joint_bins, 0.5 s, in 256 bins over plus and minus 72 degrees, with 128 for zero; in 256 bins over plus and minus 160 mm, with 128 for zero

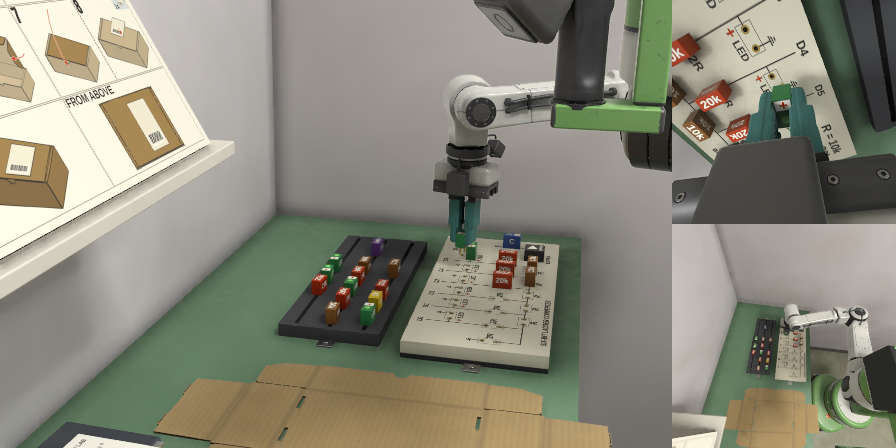R joints 106 88 -98 122 84 -84 -58, 610 -371 58, 0 0 -100, 97 -26 0, 15. Torso joints 370. Base. Camera 439 1061 530, 25 -92 -30, -96 -26 0

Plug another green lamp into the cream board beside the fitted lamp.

130 127 125 129 126 130 106 0 127 128 128 128
